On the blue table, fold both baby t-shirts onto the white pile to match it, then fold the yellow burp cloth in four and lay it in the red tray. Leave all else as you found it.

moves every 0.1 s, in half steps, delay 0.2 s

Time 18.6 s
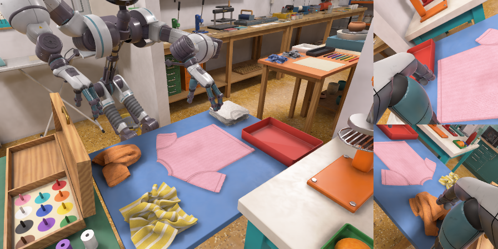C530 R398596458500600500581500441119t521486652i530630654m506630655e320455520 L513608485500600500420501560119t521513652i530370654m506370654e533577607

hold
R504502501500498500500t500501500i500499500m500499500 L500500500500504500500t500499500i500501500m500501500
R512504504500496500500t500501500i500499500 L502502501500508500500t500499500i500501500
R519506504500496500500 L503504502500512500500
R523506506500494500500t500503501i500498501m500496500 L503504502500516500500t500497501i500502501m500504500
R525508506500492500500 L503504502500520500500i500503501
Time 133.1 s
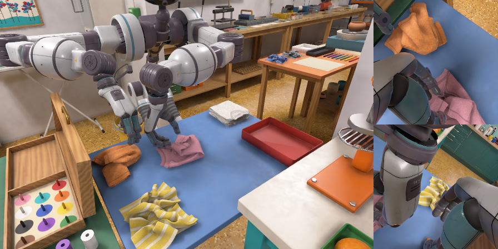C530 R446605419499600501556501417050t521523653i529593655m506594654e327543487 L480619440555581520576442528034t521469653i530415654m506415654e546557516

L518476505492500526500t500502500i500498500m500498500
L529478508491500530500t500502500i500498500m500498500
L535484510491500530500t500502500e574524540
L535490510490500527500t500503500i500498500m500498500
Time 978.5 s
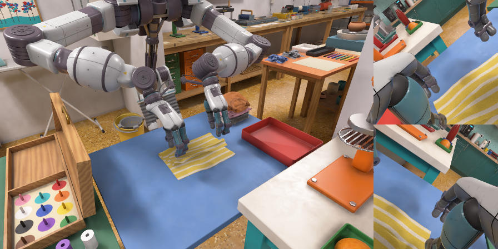C530 R487618418506599492557489418045t521525653i530591655m506591655e358535465 L525618448506599492463510592045t521475653i530409655m506409654e588572565

R496506509t500501500 L499504504t500498500
R494510513t500502500i500499500 L498508506t500498500i500501500
R492510514499502502500t500507499i500496499m500498499 L497508508t500493499i500504499m500501500
R493510517t500501500i500498500m500498500 L498508510t500499500i500502500m500502500
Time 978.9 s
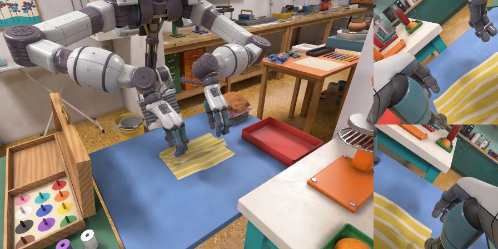C530 R487619419506599492557489418044t521526653i530590655m506590655e357536465 L525618448506599492463510592044t521474653i530410655m506410654e589572565

R493510520502500501500t500503500i500497500 L498508510499500502500t500496500i500503500
R492512519t501511498i500492499m500496499 L498512510t500502500i500499500m500500501
R492514519t500500501i500499500m500499500 L498514510t500499500i500502500m500503500
R492516519500502500500t500500501i500499500m500496500 L496514509t500497500i500502500m500501500
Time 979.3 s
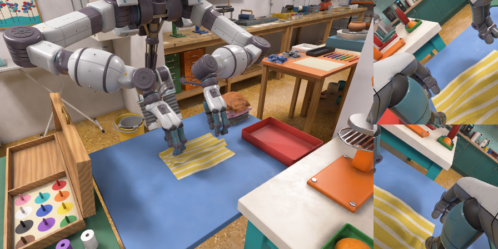C530 R485621423505600492556490418038t521530653i530587654m506589654e356537466 L524620450505599491463510592038t522470653i530413654m506411654e589573566

R491516520t500503500i500497500m500498500 L496514509t501487498i500508499m500504499e503500507
R491514520t500499500i500501500m500500501 L498514510500502503500t500500501i500501500m500502500
R492514521502500501500t500502500i500498500m500498500 L498514510t500500501i500502500m500505500
R492518521t500498500i500501500m500499500 L496518512t499502501i500501501m500504500
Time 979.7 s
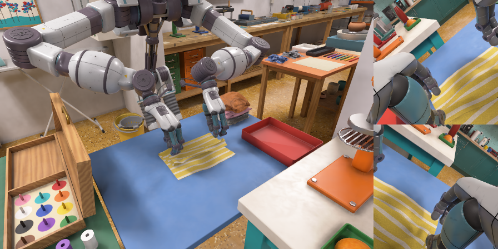C530 R483624427505599492555490417029t522534653i530583654m506585654e355538467 L523623452505599491463510592028t522464652i530417654m506414654e589575568

R493518520502502501500t500509498i500494499m500497499 L495516511t500495499i500503500m500501500
R491518520t500501500i500500501m500498500 L495516511t500499500i500499500m500500501
R489518522t500502501i500497501m500496501 L496516512502500501500t500497500i500502500m500503500
R489516522t500500502i500497501m500496501e496500502 L496516512t500497500i500504500m500505500
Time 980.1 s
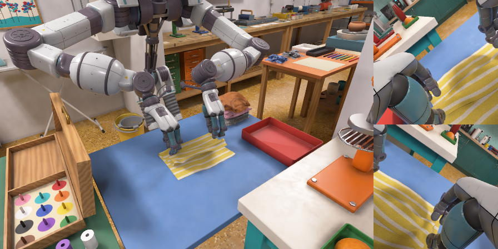C530 R482628431505600493555491417024t522537652i530581654m506583654e353539468 L523626455504600491464509593026t522464653i530419654m506417654e589576570

R492516521502500501500t500502501i500494500m500495500 L496516512t500496500m500506499
R494516515t500502500i500497500m500498500 L496518509t500497500i500505500m500505500
R495518511t501511497i500492498m500495498 L499516504502500501500t500492498i500505499m500503499
R495518507t500503500i500498500m500498500 L499518502t500501500i500500501m500500501e497500500
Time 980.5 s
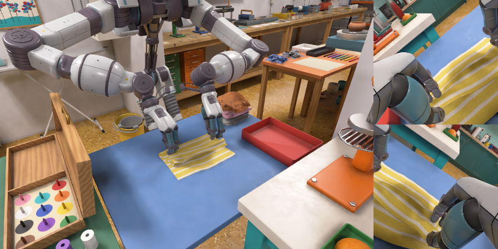C530 R480632436504600493555492417019t522538654i530577655m506578655e352540468 L522630457503600492464509593018t522461653i530422654m506422654e589579572

R498518503t500505499i500496499m500498499 L499520502t500499500i500501500m500501500e497502500
R500518500t499496501i500502501m500501501 L500518500t501492498i500506498m500503499
R500520500t499498500m500499500 L500520503t500501501i500501500m500501500
R501512498 L500510500
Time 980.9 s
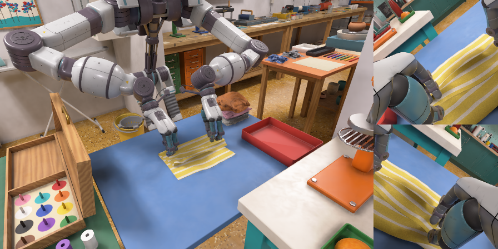C530 R479635437504600494555492417010t522543653i530573654m506576654e352541469 L521634458503600493464508593014t522459653i530424655m506424655e589579573

Rm500499500 L500506500
Lm500499500
hold
hold
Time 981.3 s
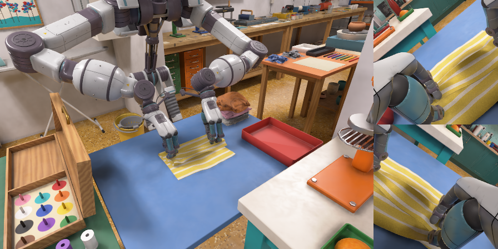C530 R479638437504600494555492417013t521541653i530574655m506575654e353542469 L521636458503600493464508593014t522460654i530425655m506425654e588581573

hold
R500502500
L500502500
R500504500
hold
R500504500
hold
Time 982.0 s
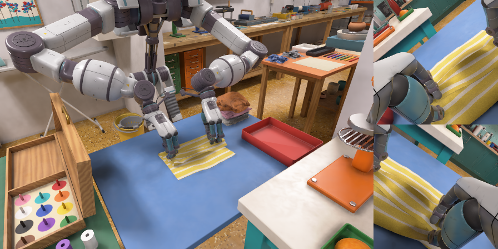C530 R479638437504600494555492417013t521541653i530574655m506575654e353543469 L521636458503600493464508593015t522460654i530425655m506425654e588581573

R500504500 L500502500
hold
Rt501499501
hold
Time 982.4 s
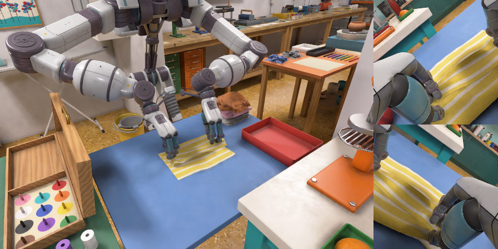C530 R479638437504600494555492417013t521541653i530574655m506575654e353543469 L521636458503600493464508593015t522460654i530425655m506425654e588581573

hold
Ri500501500 Lt500499499
R501502498502500501500t501497500i500502500m500502500 L501502498t500502499i500498500m500498500
R502504497t500499500i500500499m499500500 L502502497503498500500t500500499i500499500m500500501
R503504495503498502500t500495500i500503500m500503500 L502502494504498501500t500504500i500496500m500497500
R503502495t501497500i500501500m500501500 L502502494t499502501i500499500m500499500
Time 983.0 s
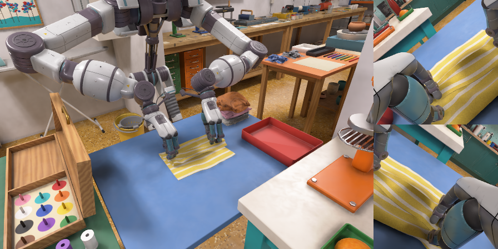C530 R479639437504600494555493417014t521541653i530575655m506575654e353543468 L521637458503600493464508593015t522459653i530425655m506424654e588581573

R503502492502500501500t501493500i500504500m500504500 L502502494503500500500t500505501i500496500m500494500
R503502492502500501500t501496500i500501500m500501500 L501502496t500502501i500499500m500497500
R503502495502500501500t501493500i500504500m500504500 L502502494502500501500t500505500i500496500m500494500
R503502495t500496500i500502500m500502500 L502502494502500501500t500502500i500500499m500499500
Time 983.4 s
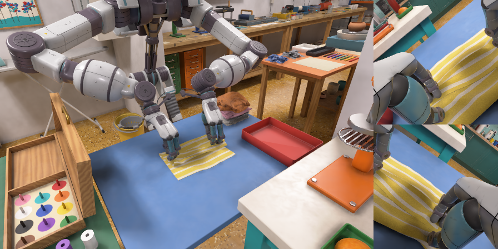C530 R480639436502600496556495417019t521537653i530577655m506577654e354542468 L522637457502600495463505593020t521463653i530422655m506422654e587581572

R503502495t500493500i500505500m500506500 L503502495t500505500i500497500m500498500
R503502495502500501500t500495501i500502500 L502502497t500503500i500499500m500501500
R502502494t500493500i500505500m500507500 L503502495500500500500t500506499i500495500m500497500
R502502494t501495501i500503500m500504501 L502502494502500501500t499503500i500499500m500499500
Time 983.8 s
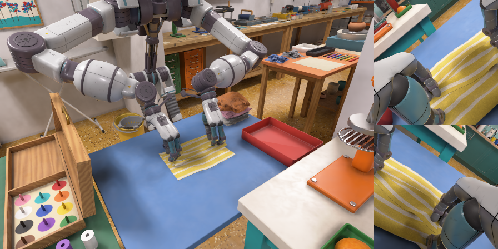C530 R480639435502600497556496417028t521532653i530581654m506581654e356543467 L522637456502600496463504593027t521466653i530420654m506418654e587580571

R503502495t500492500i500506500m500507501 L502500494t499506500i500496500m500496500
R503504495t500494500i500503500 L501500496
R502504497t500492500i500505500m500508500 L502502494t500507500i500494500m500494500
R502502497t500494500i500502500 Lt500503500i500498500m500498500
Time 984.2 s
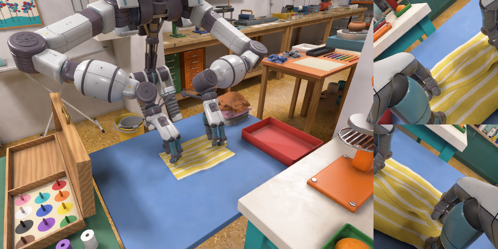C530 R481639434501600497556497417039t522527653i530586654m506587654e356542467 L523637455502600497463503593034t521471653i530417654m506416654e587580570

R503502495t500492500i500505500m501508500 L503500495t500506500i500496500m500496500
R503502495 L503502495t500502500m500497500
R503502495502500501500t500491500i500506500m501507500 L502502494t501502500i500494500m500493500
R503502495t500494500 L502502494t501498500i500497500m500495500
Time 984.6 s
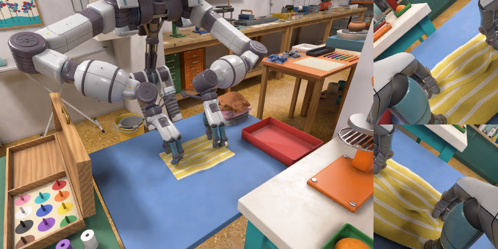C530 R482639433501600497556497417050t522521653i530590654m506595654e357543466 L523637454502600497463503593044t521476653i530412654m506412654e587580570

R503502495t500491500i500506500m500507500 Lt501502500i500493500m500492500
R503502495t500494500m499505500 L503502495502500501500t500501500i500496500
R503504495t500492500i500507500m499507500 L502502494t500506500i500493500m500492500
R502502497t500494500i500506500m499504500 L502500494m500494501
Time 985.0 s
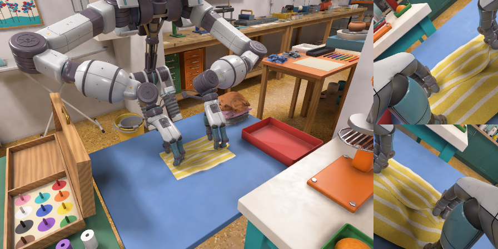C530 R482639432501600498556498417061t521516653i530595654m507600654e358543466 L523637453502600497463503593048t521476653i530408654m506408654e586580569

R502502497t501493500i500508500m499506500 L502502494t501508500i500495500m500492501
R503502495 L502502494i500499500
R503502495t501493500i500507500m500506501 L502502494t501509500i500498500m501493501
R503502495i500506500m500504501 Li500499500m500497500
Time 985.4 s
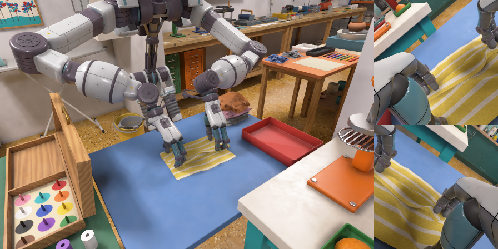C530 R483639431501600498556498417074t521510653i530603654m506606654e359543465 L524637452501600498463502593060t521481653i530401654m506400654e586580569

R503502495t500493500i500508500m500505501 L502500497t500509500i500496500m500499500
R503504495t500494500 L502502494i500497500m500503499
R503502495t500493500i500507500m500506500 L502502494t500508500i500495500m500499500
R503502495t500493500m501507500 L501502496t500504500i500497500m500499500
